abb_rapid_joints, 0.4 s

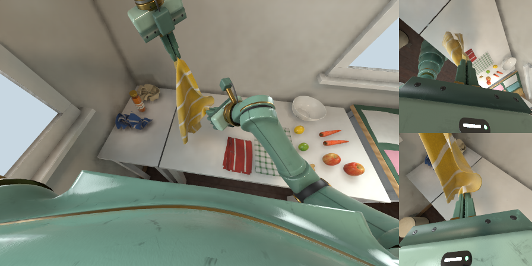R joints 27 15 -44 127 53 -100 35, 410 13 360, 52 52 -67, 78 -61 14, 2. L joints 124 38 -109 103 137 -85 123, 463 132 529, 16 -20 -97, 59 -76 26, 3. Torso joints 480. Base. Head 8 60. Camera 94 9 745, 50 7 -87, 14 -99 0
T_ROB_R: MoveAbsJ [26.6,14.6,-44.2,126.6,53.2,-100.4,34.6], vmax, fine, tool0;
T_ROB_R: g_MoveTo 1.9;
T_ROB_L: MoveAbsJ [124.0,37.7,-109.0,102.8,136.8,-85.0,122.9], vmax, fine, tool0;
T_ROB_L: g_MoveTo 2.5;
Set_torso [479.7];
Set_base [0.0,0.0,0.0];
Set_head [8.0,59.9];

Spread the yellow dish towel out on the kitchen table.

T_ROB_R: MoveAbsJ [40.9,17.6,-43.1,126.2,82.7,-121.8,40.7], vmax, fine, tool0;
T_ROB_R: g_MoveTo 0.0;
T_ROB_L: MoveAbsJ [124.9,42.1,-111.3,109.4,134.4,-82.2,129.5], vmax, fine, tool0;
T_ROB_L: g_MoveTo 0.0;
Set_base [0.1,0.0,0.0];
